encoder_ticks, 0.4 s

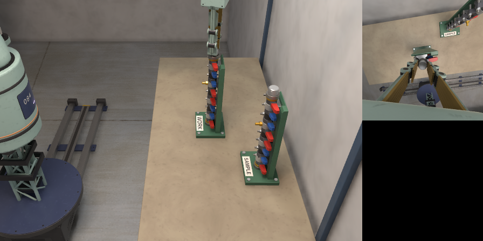R joints 0 39 88 0 53 -164, 879 0 377, 0 0 -100, -28 -96 0, 35. Torso joints 159. Base. Camera 777 -1170 977, -1 78 -63, 100 1 -1
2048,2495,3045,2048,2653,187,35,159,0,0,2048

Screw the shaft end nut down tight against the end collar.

2048,2496,3045,2048,2652,193,21,159,0,0,2048
